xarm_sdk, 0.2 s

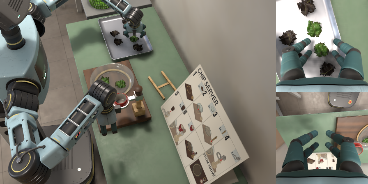R 362 -300 200, 0 1 -100, -12 99 1, 18, tips 19 -17 131, 19 17 131, -19 17 131, -19 -17 131. L 544 353 43, 6 45 -89, 99 -14 0, 56, tips 19 36 131, 19 -36 131, -19 -37 131, -19 36 131. Base. Camera 394 -864 1200, 8 58 -81, 99 -13 1
right.set_servo_cartesian([361.7, -299.6, 200.2, 179.7, -0.1, -173.3])
right.set_gripper_position(140)
right.move_thumb(18.9, -17.4, 130.6)
right.move_index(18.6, 17.2, 131.2)
right.move_middle(-18.6, 16.9, 130.9)
right.move_ring(-18.6, -17.0, 130.7)
left.set_servo_cartesian([544.2, 353.3, 42.7, -179.8, -26.7, 81.9])
left.set_gripper_position(428)
left.move_thumb(18.6, 36.1, 131.3)
left.move_index(18.6, -36.3, 131.2)
left.move_middle(-18.6, -36.8, 131.5)
left.move_ring(-18.6, 36.3, 131.4)
base.move(0.0, 0.0, 0.0)

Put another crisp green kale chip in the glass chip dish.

right.set_servo_cartesian([361.7, -299.4, 200.2, 179.7, 0.0, -173.3])
right.move_thumb(18.9, -17.7, 130.5)
right.move_middle(-18.6, 16.6, 130.6)
right.move_ring(-18.6, -16.4, 130.8)
left.set_servo_cartesian([543.7, 353.3, 25.8, -179.9, -26.5, 81.9])
left.set_gripper_position(425)
left.move_thumb(18.6, 36.5, 131.3)
left.move_index(18.6, -36.5, 131.2)
left.move_middle(-18.6, -37.1, 131.4)
left.move_ring(-18.6, 36.5, 131.4)
base.move(0.0, 0.1, 0.0)
